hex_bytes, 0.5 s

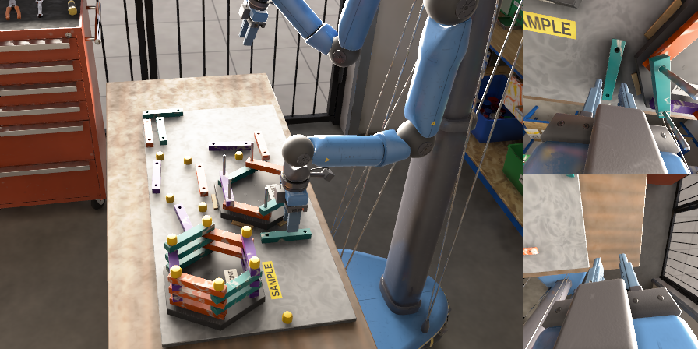R -13 906 1855, -26 96 11, -34 -20 92, 32. L 119 1071 1167, 0 100 0, -18 0 98, 32. Base. Camera 2020, 3 62 78, 100 -4 0

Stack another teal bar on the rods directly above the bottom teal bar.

800800800800800800A908067FD9027F87FE80CA90800800800
